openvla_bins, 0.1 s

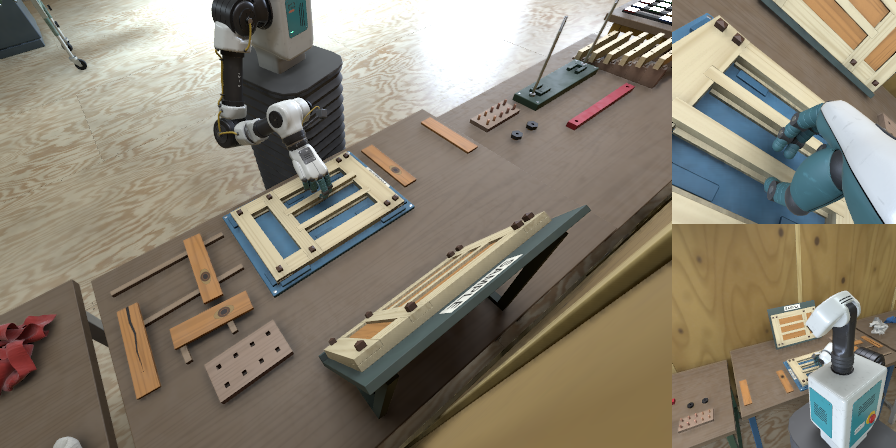R -46 -100 956, 9 64 76, 56 60 -57, 28, tips 15 25 124, 24 68 125, 7 68 125, -10 41 62, -22 40 56. Base. Camera 1560, -6 -61 -79

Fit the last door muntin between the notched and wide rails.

128 127 126 128 128 128 74 128 128 128 128 128 128 128 128 128 128 128 129 128 128 128 128 128 128
